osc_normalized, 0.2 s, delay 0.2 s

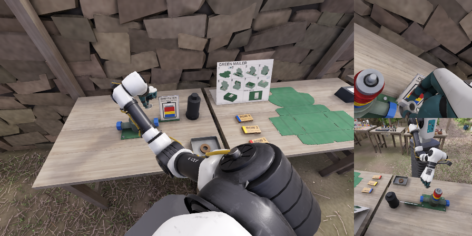R 555 -350 232, 0 0 -100, 60 -80 0, 8, tips 16 30 124, 16 60 126, 7 45 63, -10 42 56, -22 42 51. Head -45 47. Camera 51 -60 737, 47 -48 -74, -71 -70 0

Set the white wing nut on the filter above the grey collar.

[0.174, 0.113, 0.046, -0.007, -0.008, -0.158, 1.00, 0.000, 0.000, 0.000, 0.003, -0.006, 0.000, 0.000, 0.000, 0.000, 0.000, 0.000, 0.000, 0.000, 0.000, 0.000, 0.000, 0.000]
